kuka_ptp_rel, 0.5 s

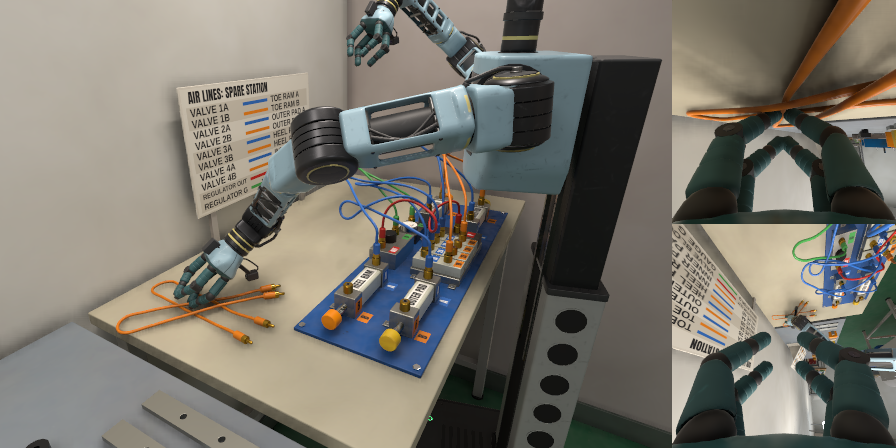R joints 123 80 -80 114 -53 86 77, 397 -230 461, 32 56 -77, -87 50 0, 26, tips 19 -21 131, 19 21 131, -19 21 131, -19 -21 131. L joints 84 20 -129 68 -138 67 -146, 641 279 28, 56 55 -61, -70 71 0, 1, tips 18 7 132, 19 -10 132, -19 -5 132, -19 4 132. Torso joints 773. Base. Camera 154 879 495, 25 -88 -40, -96 -27 -2

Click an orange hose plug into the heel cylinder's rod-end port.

R: GRIP(26.5)
L: PTP_REL {A1 -0.04, A2 -0.13, A3 0.12, A4 -1.30, A5 0.38, A6 -0.79, A7 -0.95}
L: GRIP(0.0)
